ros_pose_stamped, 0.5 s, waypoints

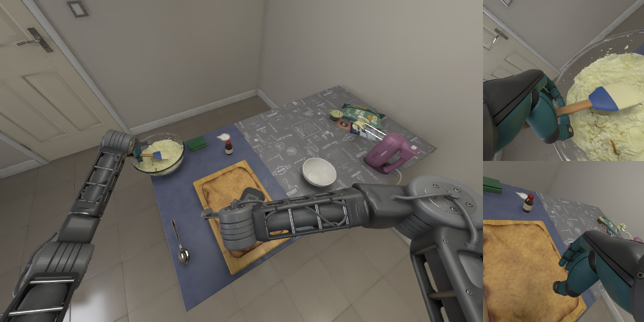R 428 -7 945, 0 0 -100, 94 -34 0, 30, tips 15 24 124, 21 69 125, 4 70 125, -13 69 122. L 678 488 869, -6 10 -99, -86 -52 0, 6, tips 17 -29 107, 19 -56 108, 6 -45 65, -10 -42 57. Base. Camera 232 3 1491, 58 3 -82, 5 -100 0
right_pose: {position: {x: 0.4284, y: -0.0070, z: 0.9448}, orientation: {x: 0.819, y: 0.573, z: 0.002, w: 0.001}}
right_gripper: {position: 0.0304}
right_thumb: {thumb_x: 0.0151, thumb_y: 0.0242, thumb_z: 0.1243}
right_index: {index_x: 0.0211, index_y: 0.0695, index_z: 0.1255}
right_middle: {middle_x: 0.0042, middle_y: 0.0696, middle_z: 0.1252}
right_ring: {ring_x: -0.0130, ring_y: 0.0693, ring_z: 0.1219}
left_pose: {position: {x: 0.6784, y: 0.4879, z: 0.8692}, orientation: {x: -0.870, y: 0.490, z: 0.050, w: 0.028}}
left_gripper: {position: 0.0065}
left_thumb: {thumb_x: 0.0173, thumb_y: -0.0287, thumb_z: 0.1068}
left_index: {index_x: 0.0194, index_y: -0.0557, index_z: 0.1075}
left_middle: {middle_x: 0.0065, middle_y: -0.0447, middle_z: 0.0648}
left_ring: {ring_x: -0.0100, ring_y: -0.0422, ring_z: 0.0572}
base: {forward: 0.0000, left: 0.0000, turn_left: 0.000}

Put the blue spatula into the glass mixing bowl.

right_pose: {position: {x: 0.4285, y: -0.0071, z: 0.9448}, orientation: {x: 0.819, y: 0.573, z: 0.002, w: 0.001}}
right_gripper: {position: 0.0303}
right_thumb: {thumb_x: 0.0150, thumb_y: 0.0237, thumb_z: 0.1245}
right_index: {index_x: 0.0212, index_y: 0.0697, index_z: 0.1257}
right_middle: {middle_x: 0.0041, middle_y: 0.0699, middle_z: 0.1255}
right_ring: {ring_x: -0.0129, ring_y: 0.0689, ring_z: 0.1218}
left_pose: {position: {x: 0.6805, y: 0.4841, z: 0.8486}, orientation: {x: -0.870, y: 0.490, z: 0.050, w: 0.028}}
left_gripper: {position: 0.0033}
left_thumb: {thumb_x: 0.0170, thumb_y: -0.0309, thumb_z: 0.1050}
left_index: {index_x: 0.0195, index_y: -0.0514, index_z: 0.1057}
left_middle: {middle_x: 0.0065, middle_y: -0.0448, middle_z: 0.0648}
left_ring: {ring_x: -0.0100, ring_y: -0.0414, ring_z: 0.0580}
base: {forward: -0.0001, left: 0.0000, turn_left: 0.000}
